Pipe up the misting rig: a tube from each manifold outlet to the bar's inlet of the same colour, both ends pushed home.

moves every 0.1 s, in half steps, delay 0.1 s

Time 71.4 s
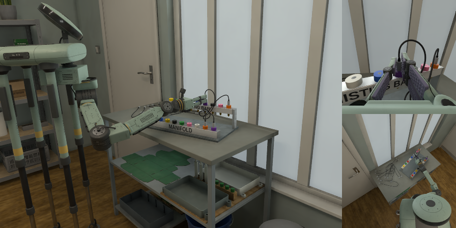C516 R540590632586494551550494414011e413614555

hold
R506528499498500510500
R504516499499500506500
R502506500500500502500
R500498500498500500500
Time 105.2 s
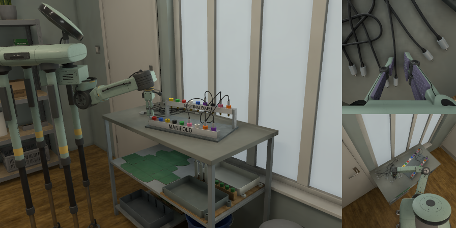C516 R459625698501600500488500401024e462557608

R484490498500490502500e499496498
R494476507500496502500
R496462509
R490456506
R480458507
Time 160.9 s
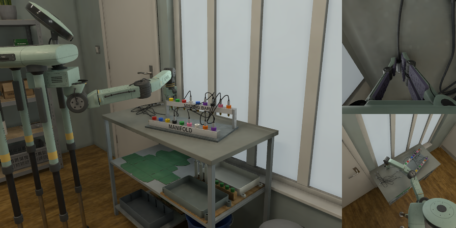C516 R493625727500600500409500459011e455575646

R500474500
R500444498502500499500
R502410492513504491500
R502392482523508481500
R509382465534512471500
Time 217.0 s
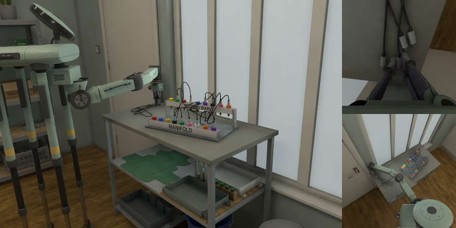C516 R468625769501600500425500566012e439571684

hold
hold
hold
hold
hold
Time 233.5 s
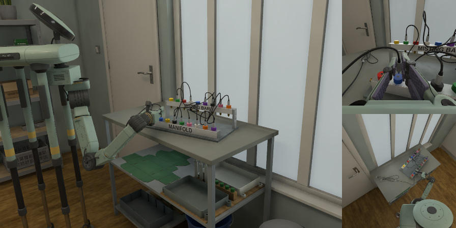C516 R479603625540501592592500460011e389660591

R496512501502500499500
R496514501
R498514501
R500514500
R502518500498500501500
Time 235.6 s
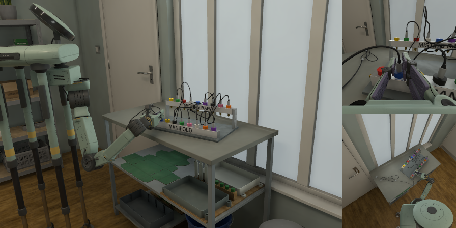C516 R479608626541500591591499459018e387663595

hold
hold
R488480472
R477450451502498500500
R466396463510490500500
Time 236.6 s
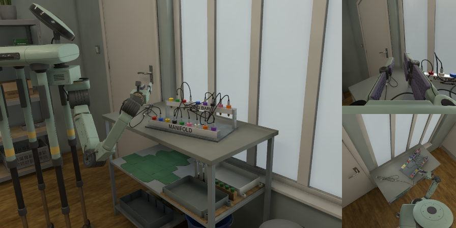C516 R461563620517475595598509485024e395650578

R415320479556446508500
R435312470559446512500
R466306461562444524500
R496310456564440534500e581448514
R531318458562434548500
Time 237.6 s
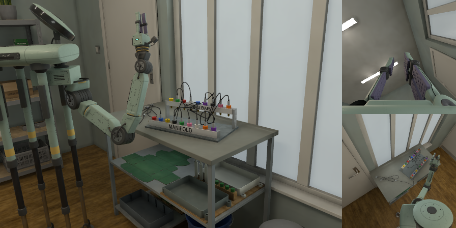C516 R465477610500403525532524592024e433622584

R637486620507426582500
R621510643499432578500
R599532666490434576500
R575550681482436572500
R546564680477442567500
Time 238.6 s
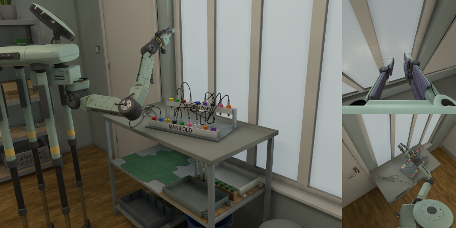C516 R497499692548465580414500551024e445588585

R410634630445454548500
R395642610440454545500e518458537
R386648577437456540500e516466537
R377656550432456535500e514468536
R385662515426460525500e509468529
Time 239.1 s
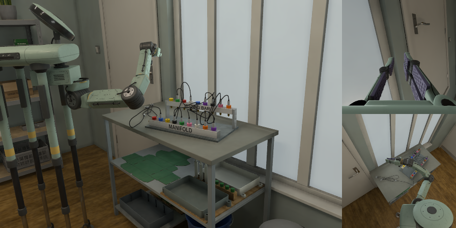C516 R468539721509533594404478517024e449574593

R399668483421464513500e506466524
R422674448414468499500e502458519
R447670421410470488500e497448514
R467664391406472481500e491438510
R484648379407476477500e491440512
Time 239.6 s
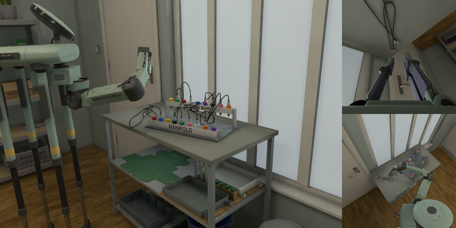C516 R449583707491589544401487504024e449563596

R496632392421482478500e494454517
R503610422442488484500e500474518
R505588454466492489500e503494513
R502558484
R500536498
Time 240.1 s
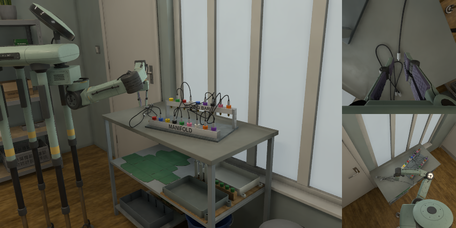C516 R449609689500600501400500497024e448557599

R500518500
R500508500
hold
hold
hold
R498524501498502501500
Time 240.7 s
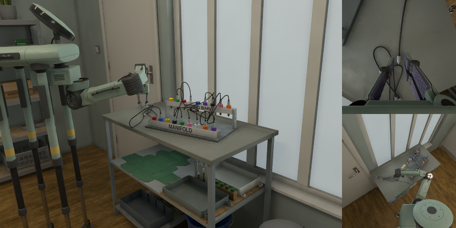C516 R449612689500600500400500497024e449559599

R498546501
R498552501
R498542500e502514499
R498532500
R500520500
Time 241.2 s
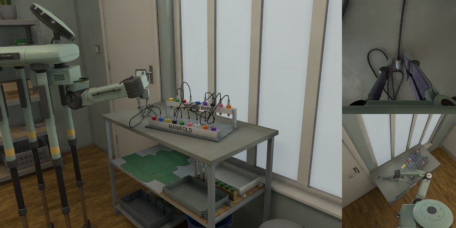C516 R448623689499600499400499498024e450564599

R500510500
R500504500
hold
hold
R500502500500500500476
hold
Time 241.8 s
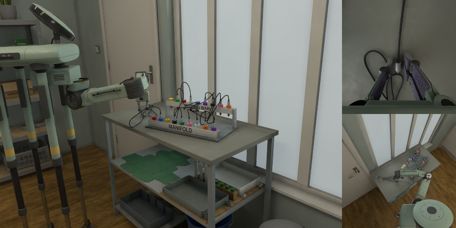C516 R448625689500600500400500498024e450565599

hold
hold
hold
hold
hold
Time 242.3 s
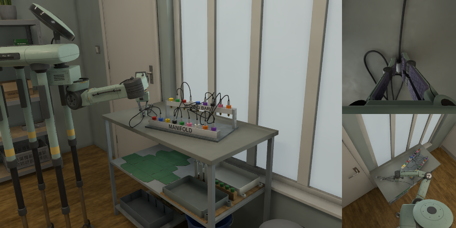C516 R448625689500600500400500498011e450565599

hold
hold
hold
hold
hold
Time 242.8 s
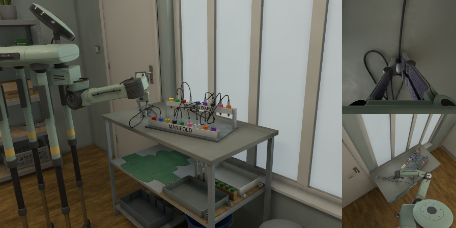C516 R448625689500600499400500498010e450565599

R500478500500502498500
R502450499502502492500
R511416490506502477500e478444480
R521394481508504459500e465424467
R531382473508504450500e456422462
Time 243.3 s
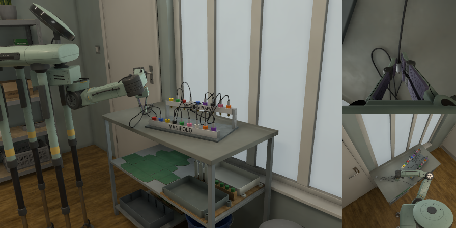C516 R449615688508600502400508499010e448559597

R541376469507500448500e451430457
R548378464503496447500e457454458
R553382460501496445500e468482461
R562386456497494444500
R568392451492490442500
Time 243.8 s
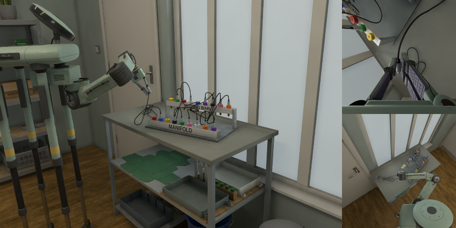C516 R462580678557582507418557499010e435544584

R575398446486488439500
R579412445483484436500
R587428441475480436500e465542432
R589448438469478435500e462562427
R592472436462476437500e445562421
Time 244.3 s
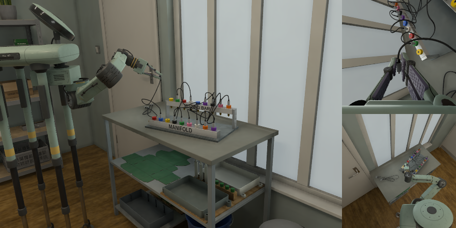C516 R480558665588546508456588481010e426546572

R590488436455474440500e431560421
R589496438450474444500e429558429
R587502441444474449500
R584510444439474454500
R582524444434474459500
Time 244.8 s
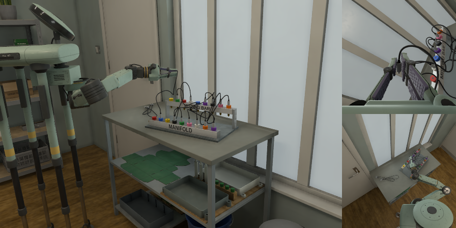C516 R503553649598502520510580441010e410560554

R574550448432476465500
R566576457431478469500
R553600468431480473500
R545612476433482479500
R538604495453488489500
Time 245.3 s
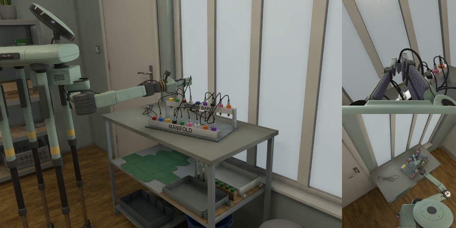C516 R522567637590491543544524413010e402571547

R536584511475494494500
R531550518488498497500
R523516514
R513500507
R506498501
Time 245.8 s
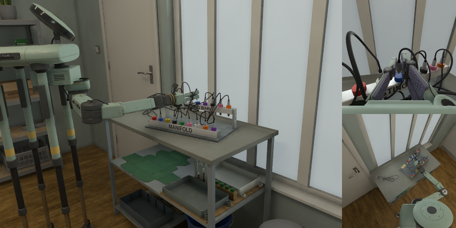C516 R530584639586497550550500414010e408581550

R502500500
hold
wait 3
R501508502498500501500
R501514504
R501514504
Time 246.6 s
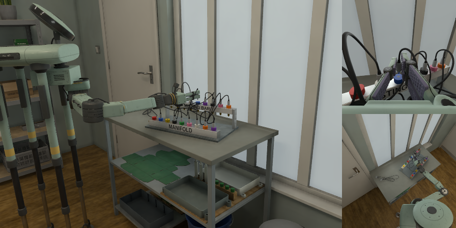C516 R531585639587498550550499413010e409579550

R500514502
R500516500
R500518500498500501500
R501526502497498505500
R501532502498498508500
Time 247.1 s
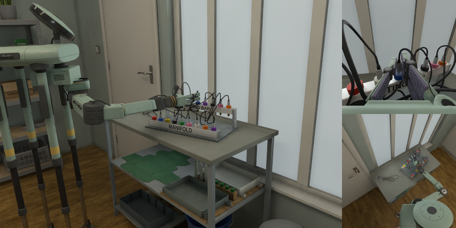C516 R531588640587498550550498413010e410582551

R501536502498500510500
R503542503
R501536502498498510500
R501534502498498510500
R501524502499498506500
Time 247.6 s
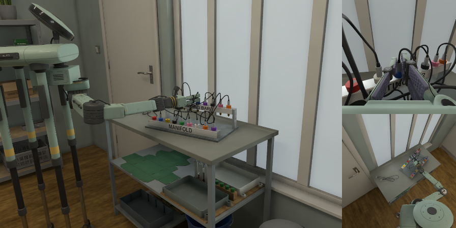C516 R531589640587499550550499413010e410582551

R500514502499498504500
R500506502500500500500
R498498501502500499500
R498496500
hold
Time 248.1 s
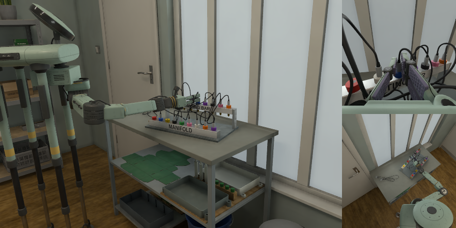C516 R531589640587498549549499413010e410582551

hold
hold
R498496501500500498513
hold
hold
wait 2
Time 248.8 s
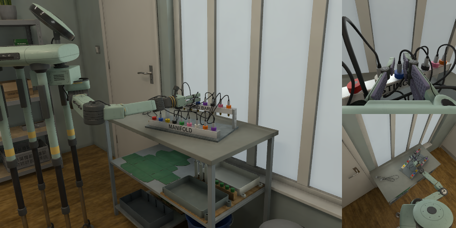C516 R531589640587498549549499413023e410582551

hold
hold
hold
R481490487
R460474478
R464434481
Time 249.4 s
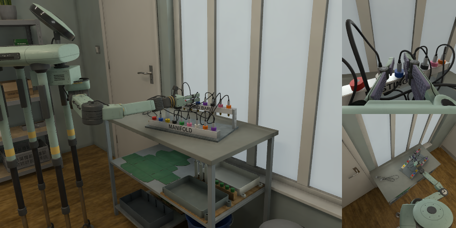C516 R528588638587498550550499413023e408582550

R476396498503500503500
R470382530519506515500
R456400561538512528500
R449432588547516536500e514388545
R446454602548518541500e537440542
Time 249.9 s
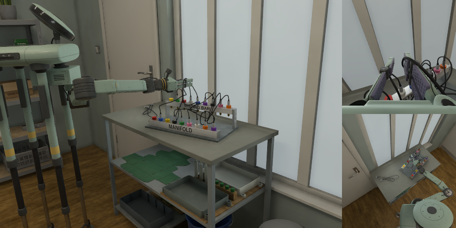C516 R520565645590503544543522412024e403554552

R437462612549520543500e567494539
R430474617549520545500e594532546
R433494613546522546500e602522564
R438510610547526553500e614522590
R438516610542528554500e609508609
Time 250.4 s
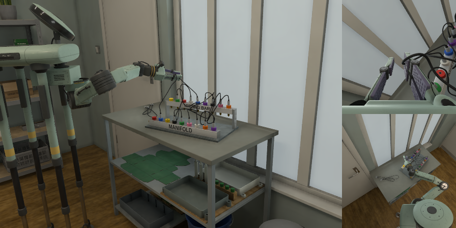C516 R505561672592525530505569427024e420550564

R433518615540528553500e596492622
R421514627536528554500e580474635
R411510637536528556500e568472644
R417520628531532559500
R430532619526532560500
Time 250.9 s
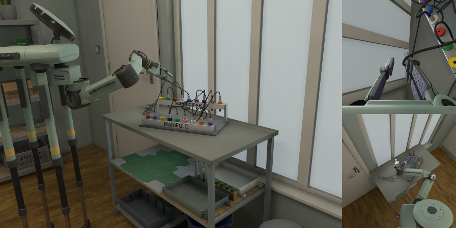C516 R491568698578560518450577459024e443548595

R432542617520532561500
R427550620516530562500e524510638
R424556624512528561500e512508635
R424560625508526560500e505520637
R426566626503524556500e501538640
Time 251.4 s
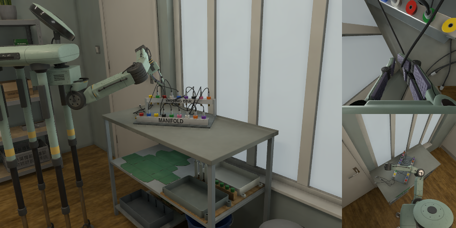C516 R477581724543590508411543488017e451550629

R425570628499520555500e490548640
R425572630496516550500e477548643
R425576628496512542500
R434582607499508529500
R449582582
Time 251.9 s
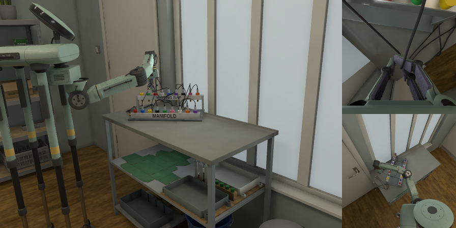C516 R463599750504600498400504503017e448560663

R467572552
R477558534505500503507
R481546526
R484536523
R485528519
